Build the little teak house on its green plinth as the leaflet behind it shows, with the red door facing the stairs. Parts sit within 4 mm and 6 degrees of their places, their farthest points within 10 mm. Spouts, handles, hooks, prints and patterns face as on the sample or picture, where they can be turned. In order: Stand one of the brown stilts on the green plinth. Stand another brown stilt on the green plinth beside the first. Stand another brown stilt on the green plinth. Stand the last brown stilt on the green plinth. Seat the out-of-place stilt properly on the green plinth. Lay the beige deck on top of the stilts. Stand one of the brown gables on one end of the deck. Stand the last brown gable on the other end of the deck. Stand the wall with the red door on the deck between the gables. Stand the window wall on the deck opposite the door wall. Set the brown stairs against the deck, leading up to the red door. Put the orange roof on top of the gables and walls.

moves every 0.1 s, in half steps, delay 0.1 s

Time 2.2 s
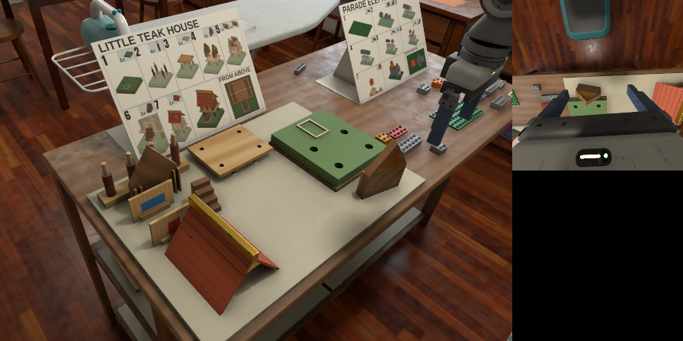C541 R589597393501600500428500431110e660504345

hold
B503500504
B510500513
B521501528
R496502501 B532501545
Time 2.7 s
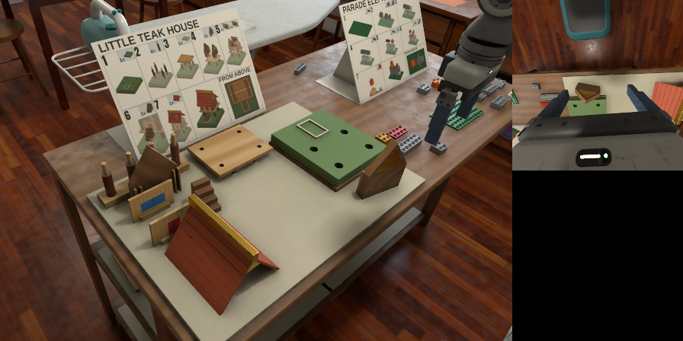C541 R586597394501600500428500430110e659504346

B540502559
B547503572
B551504581
R498500498 B553505587
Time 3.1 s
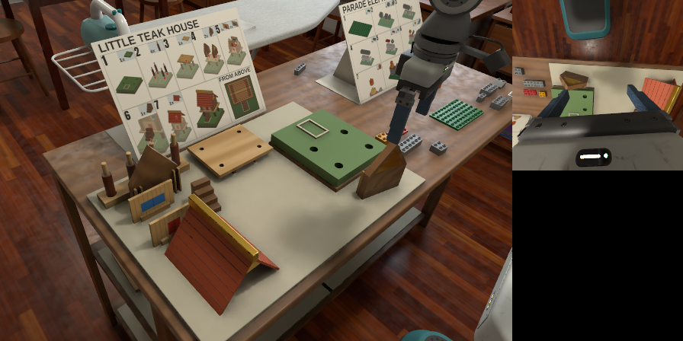C541 R571597395501600500435500424110e646504354

B551505586
B547506582
B540508569
B530508553
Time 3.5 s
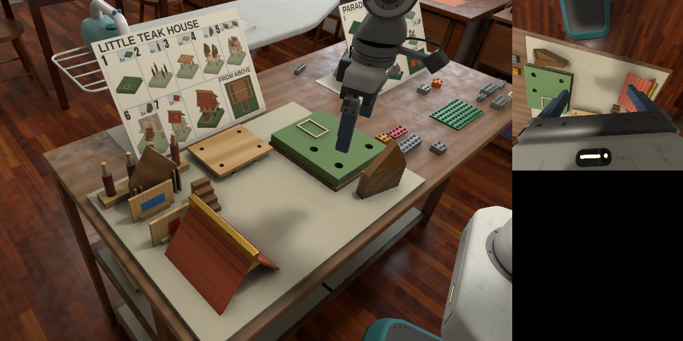C541 R543597388501600500453500412110e628504364

B519510530
R502500502 B508512505
hold
R504498501
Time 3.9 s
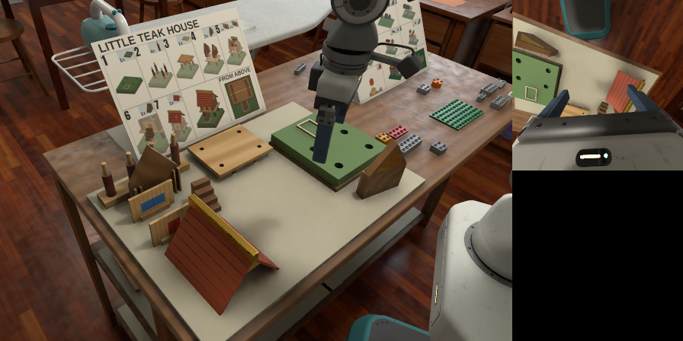C541 R535597383501600500461501408110e619504367

hold
hold
hold
R502498500
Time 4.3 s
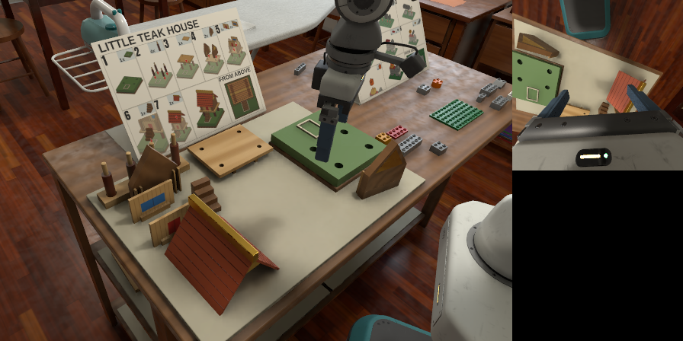C541 R536597384501600500460500408110e620504367

hold
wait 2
R489504508500502500460 B500500500
R474508518500504500460
R450516533500506500460
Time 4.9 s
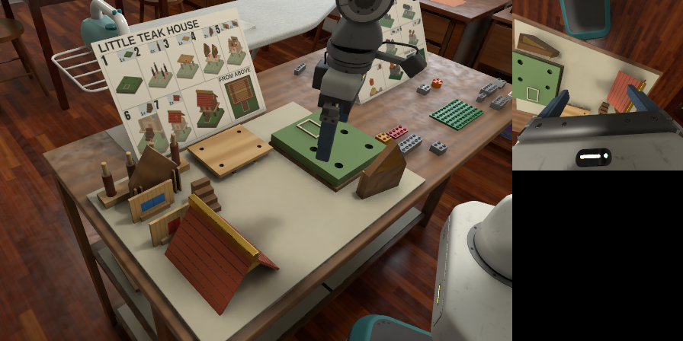C541 R536597384501600500460500409110e620504367

R426524549500510500460
R408532561500512500460
R406532563500514502460
R404532566500514502462
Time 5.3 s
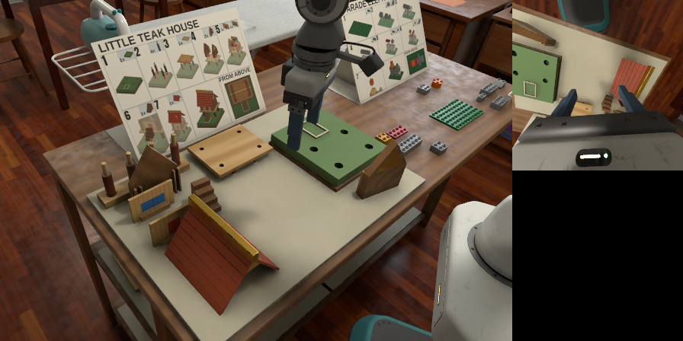C541 R523602393501600500454500411074e605507371

R402532566500514502500
R402532566500514500500
R402532564502514502500
R402532564502516502500
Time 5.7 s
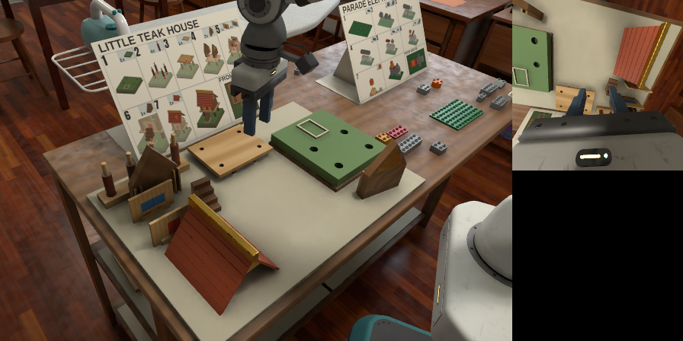C541 R505607404501600499447500416043e584514380

R402532566500514502500
R402532566500514502500
R402532566500514502500
R404532564502514502500
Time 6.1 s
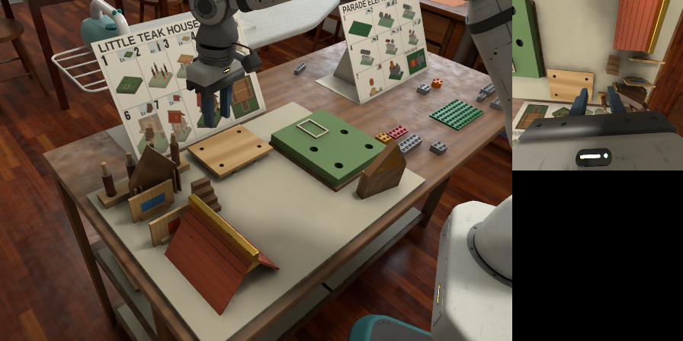C541 R486614417501600499438500421036e566528389

R408534563500514502500
R419540554500512502500
R435546543500510502500
R461544526
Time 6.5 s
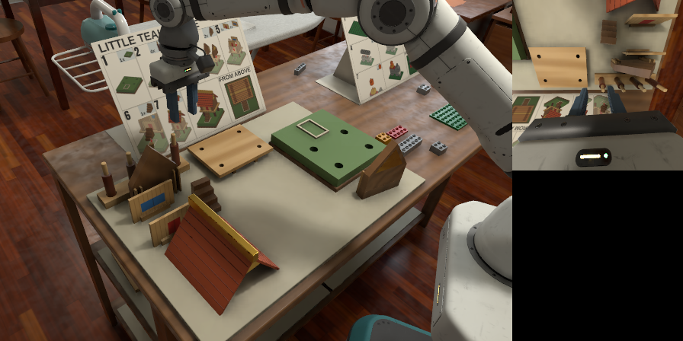C541 R467621430500600499431500428036e550548397

R481536511
R494520503
hold
hold
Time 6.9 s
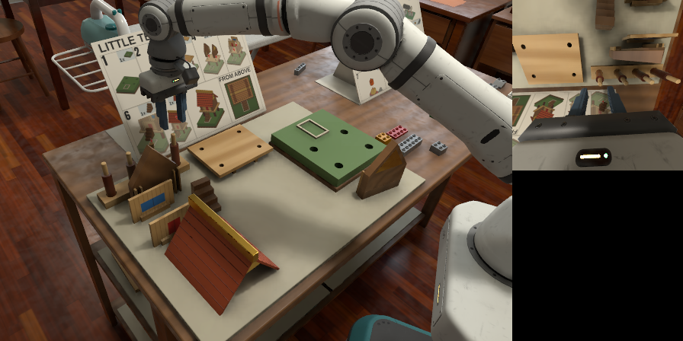C541 R459629435500600500428500430036e544557400

hold
hold
hold
R501508496
R501516492
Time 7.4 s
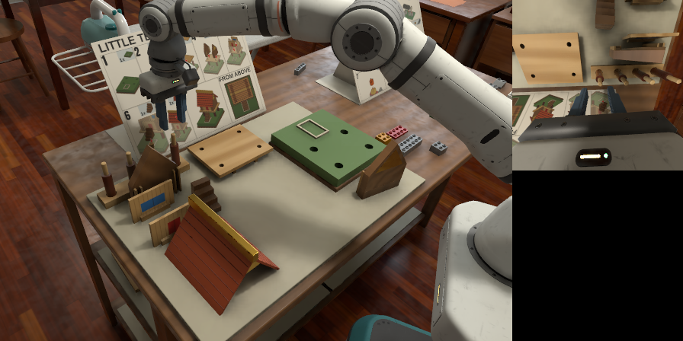C541 R459629435500600500428500430036e545557400

R499526490500502498500
R499532490
R499548494
R500560498
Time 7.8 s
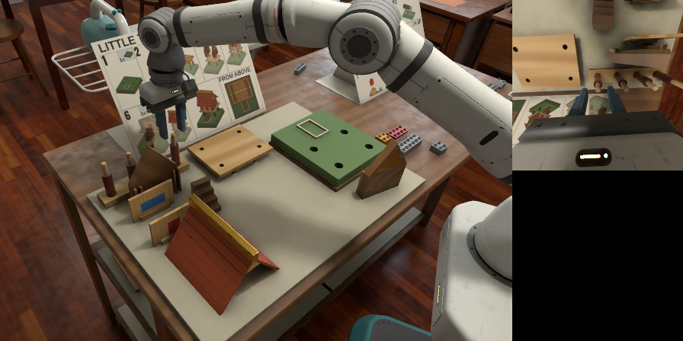C541 R459635433501600500428500431036e544559400

R500568500
R500566500
R502552500
R500534500
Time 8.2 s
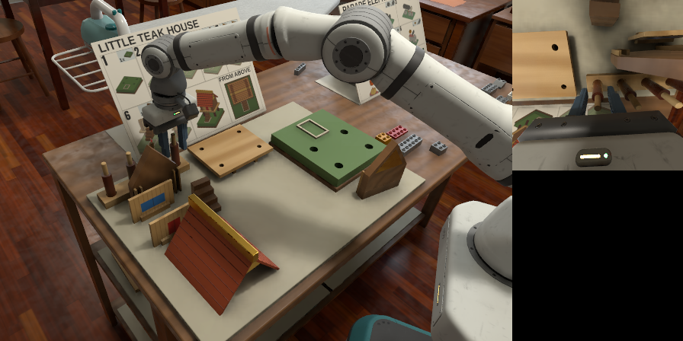C541 R459648433501600500428500431036e542563400

R500518500
hold
hold
R502498500500500500464
hold
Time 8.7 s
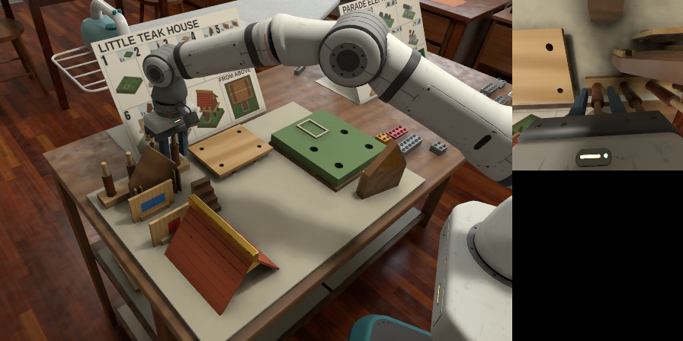C541 R459652433501600500428500431036e541565401

hold
hold
hold
hold
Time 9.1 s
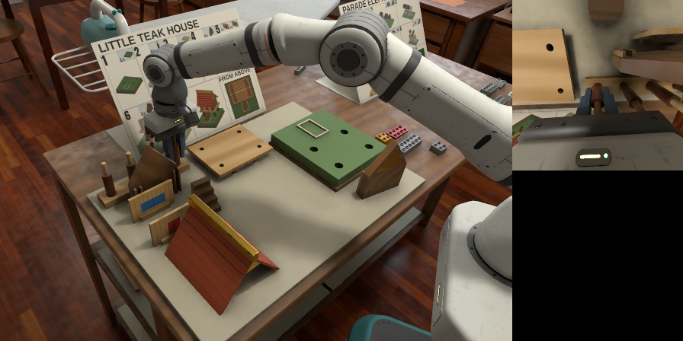C541 R459652433501600500428500431019e541564401

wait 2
R500486500
R500468500
R506446501
R518436501
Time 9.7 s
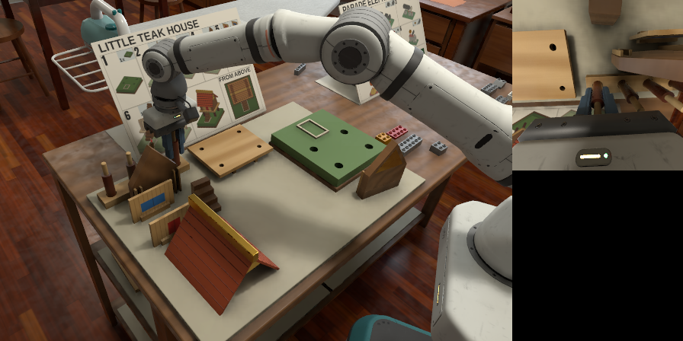C541 R459648433501600500428500431019e541563400

R545444506
R572460510
R595478515
R607488515
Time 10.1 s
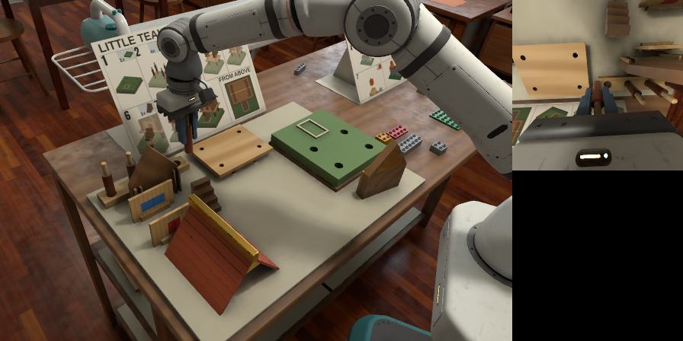C541 R470638435500600500428500431019e548551400

R613494517
R613496517
R613496517
R613494515
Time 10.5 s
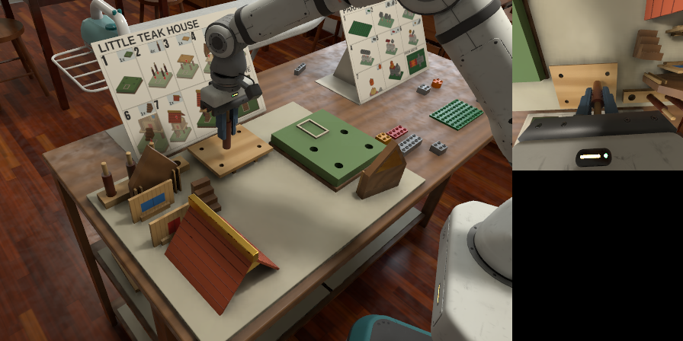C541 R489637437500600500428500431019e562535400

R613494515
R613494517
R614494519
R613494517
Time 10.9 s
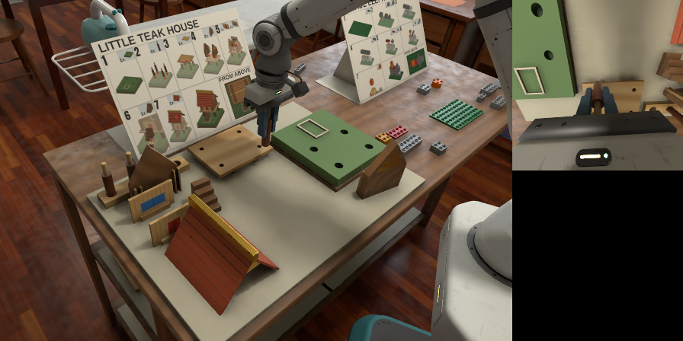C541 R512636440500600500428500431019e576524399

R613494517
R613494517
R613494517
R613496517
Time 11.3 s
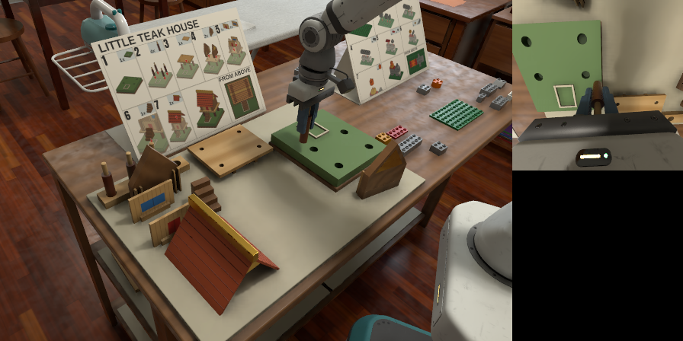C541 R538635444500600499428499431019e589517398

R613496517
R613494517
R611494517502500498500
R607498515
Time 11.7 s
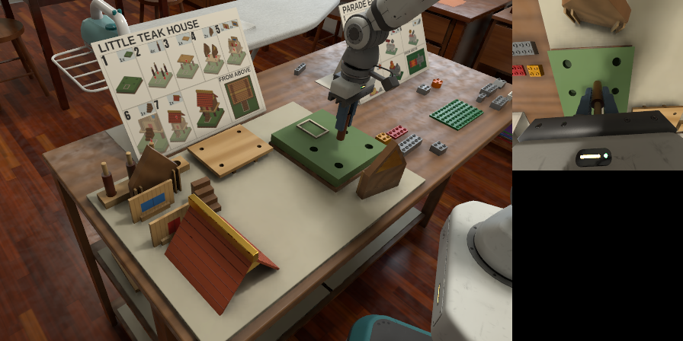C541 R558634447500600499428499431019e601512395

R591512514
R570524511
R539532507
R517530504
